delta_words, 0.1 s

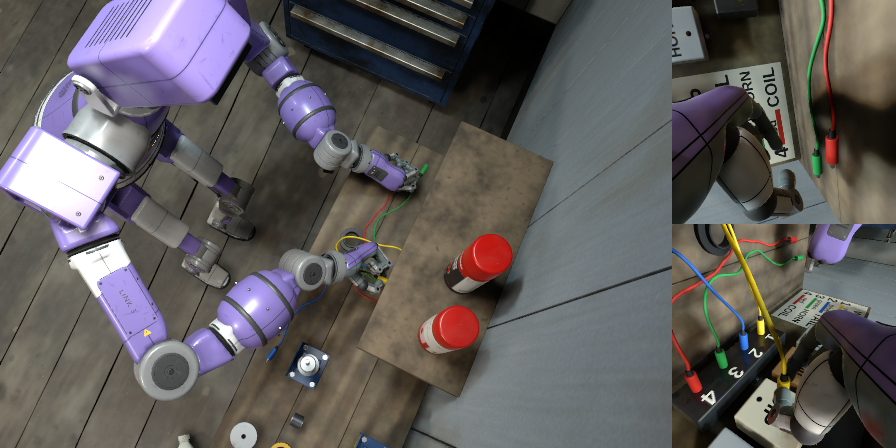R 145 1159 212, 73 51 -45, 37 25 89, 1, tips 18 34 107, 18 56 108, 7 45 62, -11 43 56. L 222 1266 511, 70 52 50, -58 0 81, 13, tips 17 -27 107, 17 -67 108, 6 -43 74, -10 -40 66. Base. Camera 1320, 3 96 28, 100 -3 0

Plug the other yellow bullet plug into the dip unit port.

R down 1 close 1t501513493i502489494m500500500r500500500 L right 0 open 1i500500500m500500500r500499499 B500500500
